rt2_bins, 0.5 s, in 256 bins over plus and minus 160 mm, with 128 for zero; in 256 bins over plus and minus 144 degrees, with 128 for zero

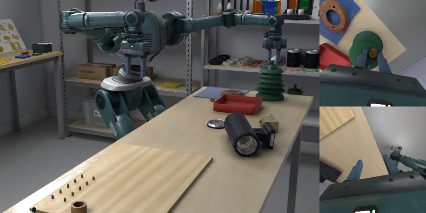R 443 -408 988, 0 0 -100, -99 -17 0, 61. L 521 461 932, 0 0 -100, 65 76 -1, 30. Base. Camera 1691 -1503 1311, -69 67 -27, 70 71 -1

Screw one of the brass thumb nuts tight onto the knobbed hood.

0 128 128 128 128 128 128 114 128 127 128 128 128 185 185 128 128 128
